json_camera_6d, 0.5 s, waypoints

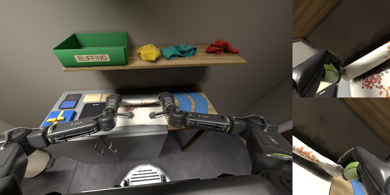R 97 21 636, -6 17 98, -8 -98 16, 0, tips 17 45 122, 24 59 126, 4 56 125, -12 51 121, -28 53 109. L -174 29 634, -5 15 99, 7 99 -14, 0, tips 18 -44 122, 23 -58 125, 4 -55 124, -12 -51 122, -28 -53 109. Base. Camera 1381, 0 -67 -75
{"right": {"position": [0.097, 0.021, 0.636], "rotation": [-0.995, 0.066, -0.071, -0.076, -0.984, 0.161], "gripper": 0.000, "thumb": [0.017, 0.045, 0.122], "index": [0.024, 0.059, 0.126], "middle": [0.004, 0.056, 0.125], "ring": [-0.012, 0.051, 0.121], "little": [-0.028, 0.053, 0.109]}, "left": {"position": [-0.174, 0.029, 0.634], "rotation": [0.996, -0.062, 0.060, 0.070, 0.987, -0.143], "gripper": 0.000, "thumb": [0.018, -0.044, 0.122], "index": [0.023, -0.058, 0.125], "middle": [0.004, -0.055, 0.124], "ring": [-0.012, -0.051, 0.122], "little": [-0.028, -0.053, 0.109]}, "base": [0.000, 0.000, 0.000]}

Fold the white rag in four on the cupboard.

{"right": {"position": [0.102, 0.060, 0.621], "rotation": [-0.995, 0.066, -0.068, -0.076, -0.984, 0.159], "gripper": 0.001, "thumb": [0.020, 0.071, 0.108], "index": [0.019, 0.038, 0.117], "middle": [0.005, 0.046, 0.120], "ring": [-0.012, 0.052, 0.122], "little": [-0.028, 0.054, 0.109]}, "left": {"position": [-0.169, 0.069, 0.618], "rotation": [0.996, -0.063, 0.060, 0.071, 0.988, -0.141], "gripper": 0.000, "thumb": [0.020, -0.069, 0.108], "index": [0.019, -0.039, 0.117], "middle": [0.004, -0.048, 0.121], "ring": [-0.012, -0.053, 0.122], "little": [-0.028, -0.055, 0.109]}, "base": [0.000, 0.000, 0.001]}
